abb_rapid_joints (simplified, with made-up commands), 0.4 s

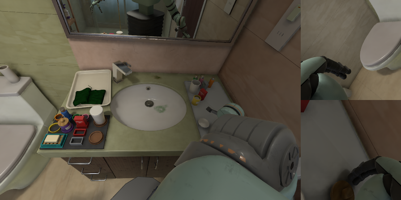R joints -35 13 48 122 38 -100 90, 51 -607 24, 0 0 -100, -17 -98 0, 54, tips 12 6 105, 17 73 105, 3 73 105. L joints 119 77 -146 135 -164 69 -67, 398 327 138, 0 0 -100, -87 -50 0, 81, tips 13 10 103, 18 -89 104, 3 -90 105. Torso joints 275. Base. Head -46 45. Camera 94 -59 601, 42 -51 -75, -72 -69 7
T_ROB_R: MoveAbsJ [-35.1,13.1,48.5,122.1,38.3,-99.5,90.1], v10, fine, tool0;
T_ROB_R: g_MoveTo 54.4;
T_ROB_R: Set_thumb [12.5,6.1,104.5];
T_ROB_R: Set_index [17.3,73.0,105.3];
T_ROB_R: Set_middle [3.4,73.2,105.1];
T_ROB_L: MoveAbsJ [119.2,76.8,-146.4,135.2,-164.1,68.7,-67.2], v10, fine, tool0;
T_ROB_L: g_MoveTo 80.6;
T_ROB_L: Set_thumb [12.7,10.3,103.3];
T_ROB_L: Set_index [17.8,-89.0,104.3];
T_ROB_L: Set_middle [3.4,-89.5,105.3];
Set_torso [275.4];
Set_base [0.0,0.0,0.0];
Set_head [-46.2,44.9];

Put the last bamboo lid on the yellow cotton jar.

T_ROB_R: MoveAbsJ [-35.1,12.9,48.2,121.5,37.6,-98.5,89.7], v10, fine, tool0;
T_ROB_R: g_MoveTo 36.8;
T_ROB_R: Set_thumb [13.0,14.4,104.6];
T_ROB_R: Set_index [17.8,65.2,105.4];
T_ROB_R: Set_middle [3.5,64.2,105.2];
Set_base [0.1,0.1,0.0];
